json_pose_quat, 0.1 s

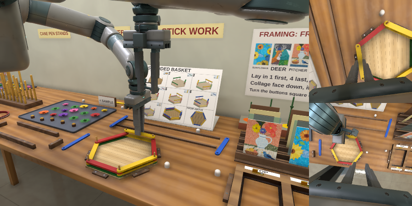R 405 -199 281, 0 0 -100, 39 -92 0, 36. L 481 -30 49, 0 0 -100, -91 -41 0, 17. Base. Camera 50 -682 440, 59 74 -32, 78 -62 -1
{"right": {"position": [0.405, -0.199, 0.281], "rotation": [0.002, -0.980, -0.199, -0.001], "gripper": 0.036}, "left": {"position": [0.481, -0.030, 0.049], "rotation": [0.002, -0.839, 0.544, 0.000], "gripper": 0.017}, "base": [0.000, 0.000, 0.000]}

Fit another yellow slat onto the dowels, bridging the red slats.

{"left": {"position": [0.482, -0.030, 0.041], "gripper": 0.000}}
